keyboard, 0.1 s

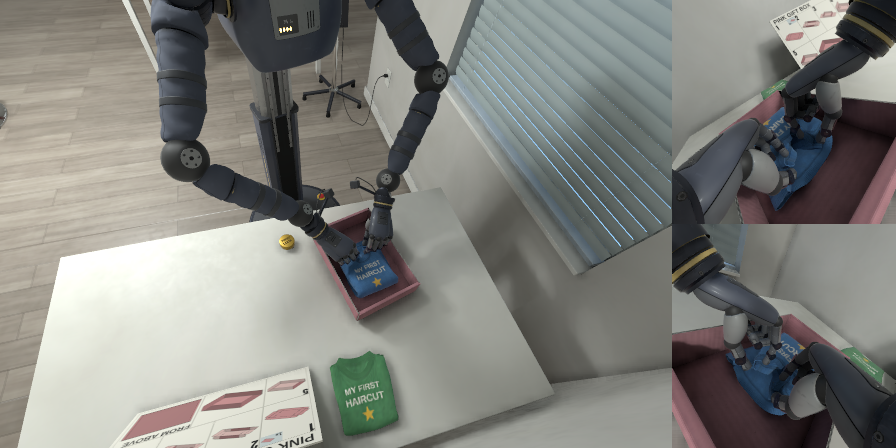R 84 861 431, 31 95 6, 77 -21 -60, 10, tips 15 29 125, 16 64 125, 6 44 75, -10 40 66, -21 39 60. L 139 865 459, -23 94 -24, -3 24 97, 9, tips 15 -29 125, 16 -64 125, 6 -44 74, -10 -40 66, -22 -39 60. Base. Camera 1677, 4 85 53, 100 -5 0

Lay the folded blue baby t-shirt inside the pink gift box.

L> x1
